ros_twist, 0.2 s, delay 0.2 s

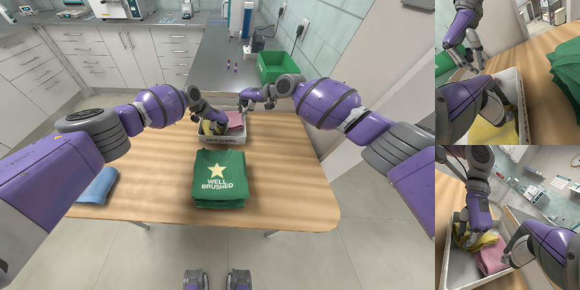R 662 -109 908, 15 14 -98, 69 70 20, 0, tips 15 38 124, 16 56 126, 7 44 75, -10 40 66. L 604 -10 830, -7 -3 -100, -30 95 -1, 2, tips 15 -36 123, 15 -62 125, 7 -45 63, -10 -43 56. Base. Head 0 52. Camera 160 0 1311, 62 0 -78, 0 -100 0

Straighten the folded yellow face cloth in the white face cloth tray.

right_twist: {linear: {x: 0.000, y: 0.000, z: 0.000}, angular: {x: 0.00, y: 0.00, z: 0.00}}
right_gripper: {position: 0.000}
right_thumb: {thumb_x: 0.000, thumb_y: 0.000, thumb_z: 0.000}
right_index: {index_x: 0.000, index_y: 0.000, index_z: 0.000}
right_middle: {middle_x: 0.000, middle_y: 0.000, middle_z: 0.000}
right_ring: {ring_x: 0.000, ring_y: 0.000, ring_z: 0.000}
left_twist: {linear: {x: 0.011, y: 0.009, z: 0.034}, angular: {x: -0.20, y: -0.12, z: 0.04}}
left_gripper: {position: 0.000}
left_thumb: {thumb_x: 0.000, thumb_y: 0.000, thumb_z: 0.000}
left_index: {index_x: 0.000, index_y: 0.000, index_z: 0.000}
left_middle: {middle_x: 0.000, middle_y: 0.000, middle_z: 0.000}
left_ring: {ring_x: 0.000, ring_y: 0.000, ring_z: 0.000}
cmd_vel: {linear: {x: 0.000, y: 0.000}, angular: {z: 0.00}}
head: {pan: 0.00, tilt: 0.00}
